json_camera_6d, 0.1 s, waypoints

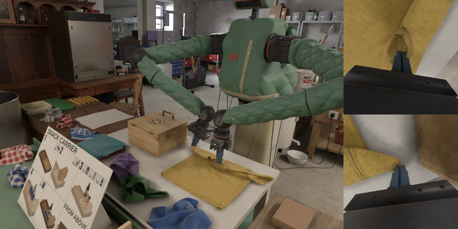R 125 166 1278, -25 82 52, -70 -52 49, 3. L 223 214 1077, -1 93 36, 67 -26 69, 2. Camera 616, 2 -94 -35
{"right": {"position": [0.125, 0.166, 1.278], "rotation": [-0.671, 0.241, -0.701, -0.698, -0.525, 0.487], "gripper": 0.003}, "left": {"position": [0.223, 0.214, 1.077], "rotation": [-0.742, -0.250, 0.622, 0.670, -0.263, 0.694], "gripper": 0.002}}

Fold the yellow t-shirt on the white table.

{"right": {"position": [0.125, 0.166, 1.278], "rotation": [-0.671, 0.243, -0.701, -0.702, -0.515, 0.493], "gripper": 0.002}, "left": {"position": [0.230, 0.193, 1.079], "rotation": [-0.742, -0.249, 0.623, 0.670, -0.287, 0.684], "gripper": 0.004}}
